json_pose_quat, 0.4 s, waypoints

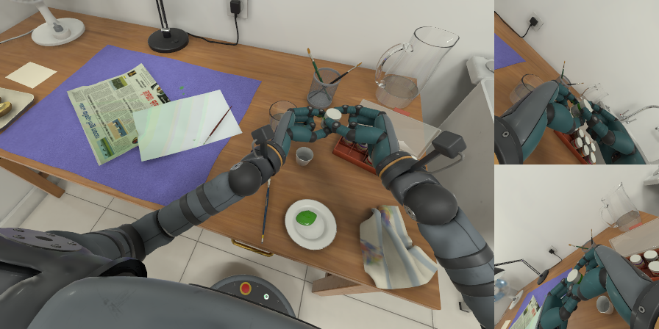R 486 -45 943, 31 94 -17, 95 -31 -2, 15, tips 15 25 124, 15 66 125, 7 45 63, -10 43 56, -22 42 51. L 483 -35 922, 47 -88 -6, -88 -47 0, 10, tips 15 -30 124, 16 -66 125, 6 -44 69, -10 -40 61, -21 -39 55. Camera 119 21 1281, 50 17 -85, 32 -95 0
{"right": {"position": [0.486, -0.045, 0.943], "rotation": [0.382, -0.623, -0.444, -0.518], "gripper": 0.015, "thumb": [0.015, 0.025, 0.124], "index": [0.015, 0.066, 0.125], "middle": [0.007, 0.045, 0.063], "ring": [-0.010, 0.043, 0.056], "little": [-0.022, 0.042, 0.051]}, "left": {"position": [0.483, -0.035, 0.922], "rotation": [0.354, 0.624, -0.374, 0.588], "gripper": 0.010, "thumb": [0.015, -0.030, 0.124], "index": [0.016, -0.066, 0.125], "middle": [0.006, -0.044, 0.069], "ring": [-0.010, -0.040, 0.061], "little": [-0.021, -0.039, 0.055]}}

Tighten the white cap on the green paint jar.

{"right": {"gripper": 0.000, "thumb": [0.016, 0.040, 0.120], "index": [0.018, 0.052, 0.121], "little": [-0.021, 0.042, 0.051]}, "left": {"position": [0.483, -0.035, 0.923], "gripper": 0.000, "thumb": [0.020, -0.066, 0.107], "index": [0.022, -0.029, 0.107], "middle": [0.007, -0.044, 0.065], "ring": [-0.010, -0.041, 0.058], "little": [-0.021, -0.040, 0.053]}}
